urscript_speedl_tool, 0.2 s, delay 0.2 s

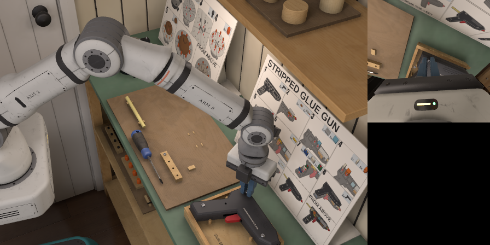R 161 959 751, -1 100 0, 81 1 -58, 8. Base. Camera 1035, 0 69 72, 100 0 0

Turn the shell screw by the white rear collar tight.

speedl(in_tool([-0.001, -0.001, -0.002, -0.01, 0.03, 1.50]), a=5)
rq_move(254)
set_base([0.000, 0.000, 0.00])
